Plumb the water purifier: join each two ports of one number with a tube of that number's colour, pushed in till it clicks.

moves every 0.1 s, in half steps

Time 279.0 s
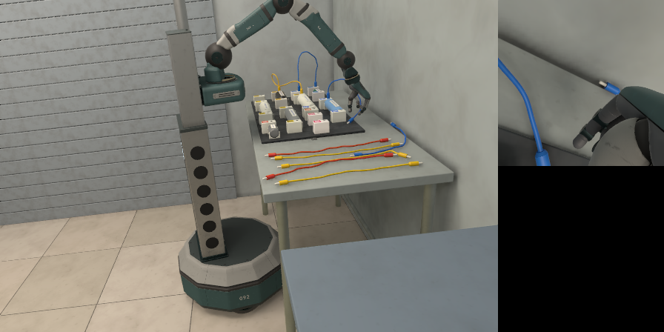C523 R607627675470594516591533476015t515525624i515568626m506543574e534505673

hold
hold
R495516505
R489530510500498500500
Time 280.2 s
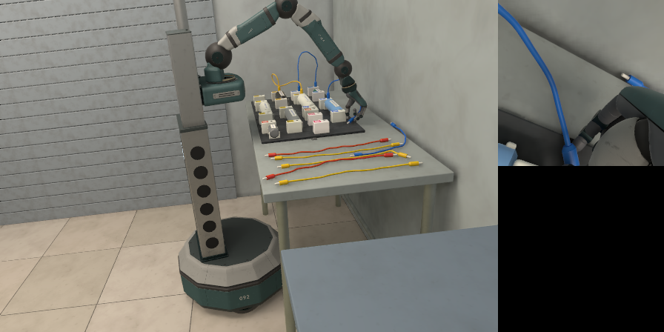C523 R605636679469594515592533478008t515530624i516563625m506544574e537510675

Ri500496500
Ri500497501
Rt500500499i500499500
Rt501504499i501496499m500500498
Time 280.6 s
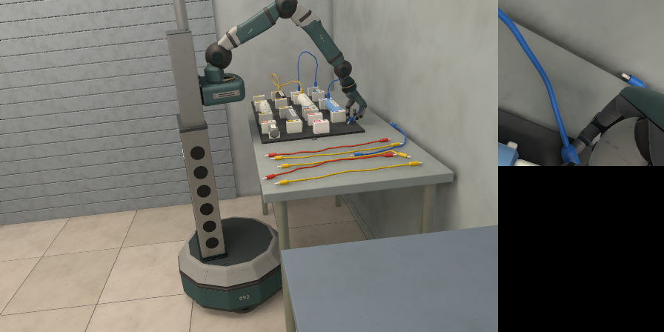C523 R605636679469594515592533478006t515531624i516560626m506543575e537510675

Rt501508498i501493497m500500497
Rt501510498i501492497m500500497
Rt500510497i501492497m500500497
Rm500500497
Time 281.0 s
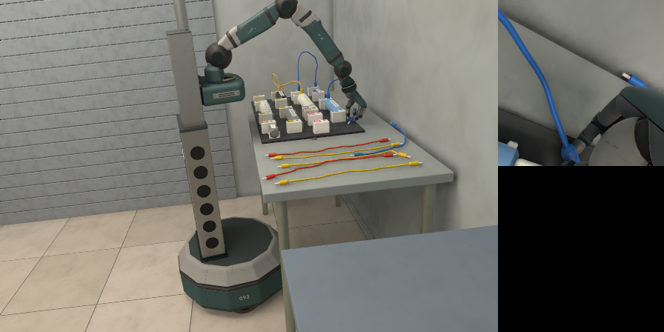C523 R605637679469594515592534478003t515533624i516559625m506544571e537510675

Rt501510497m500500497
Rm500500497
hold
Rm500500497
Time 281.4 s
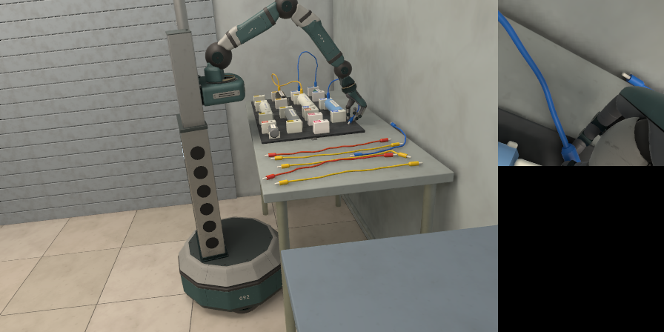C523 R605637679469594515592534478003t515533624i516559625m507544568e537510675

hold
Rm500500497
R500496500t502511497i502490497m500500497
R501478496t502513496i502488496
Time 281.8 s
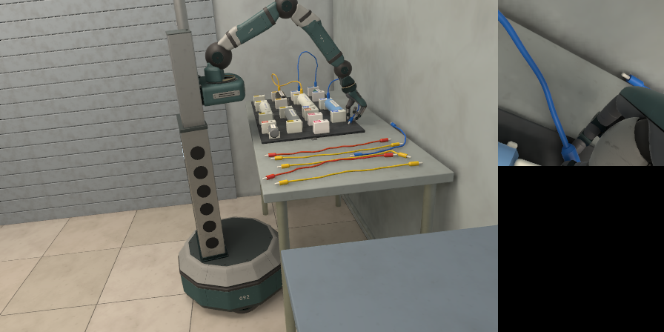C523 R605636679469594515592534478003t515533624i516559625m507544564e537510675

R503452493500502498500m500501498
R501420506501502496500t502514496i502487496
R496394525503502493500
R492378540503500491500
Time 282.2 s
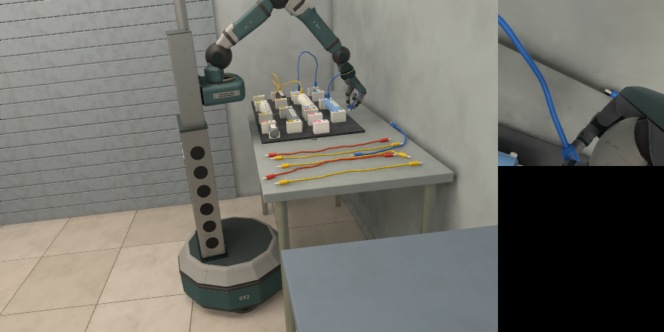C523 R605619682473595517593530477003t515534624i516558625m507545562e530500676

R493372544502500489500
R494372548505500491500
R492372550505500491500
R491376558504498489500
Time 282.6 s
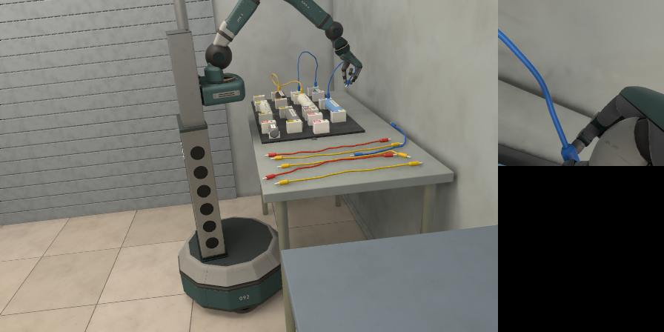C523 R603592691481596519595523478003t515534624i516558625m507545562e516486679

R488380565506498487500
R487394581510500484500
R485408596513500482500
R482428612517498479500
